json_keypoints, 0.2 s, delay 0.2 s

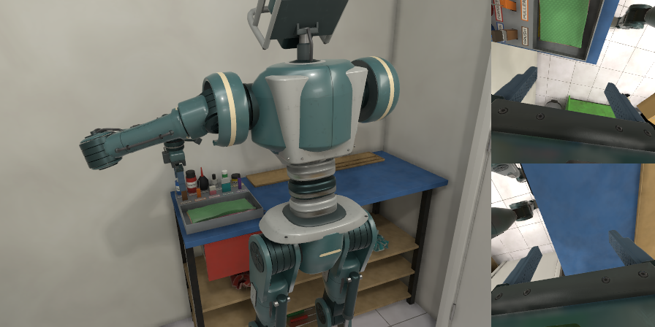R 364 -168 201, 1 0 -100, 100 -1 1, 110. L 357 315 201, 0 0 -100, -100 1 0, 110. Base. Camera -747 416 685, 88 -28 -37, -32 -94 -6
{"right": {"points": [362.4, -168.3, 320.9, 298.8, -167.4, 200.3, 428.3, -168.8, 201.5]}, "left": {"points": [356.5, 315.9, 320.6, 291.9, 316.4, 200.3, 421.9, 314.6, 200.8]}, "base": [0.0, 0.0, 0.000]}

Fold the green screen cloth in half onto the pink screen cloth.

{"right": {"points": [363.3, -172.4, 321.2, 299.0, -172.0, 201.0, 428.5, -173.3, 201.4]}, "left": {"points": [356.8, 316.5, 320.8, 292.2, 317.1, 200.6, 422.2, 315.4, 201.0]}, "base": [0.0, -0.2, 0.000]}
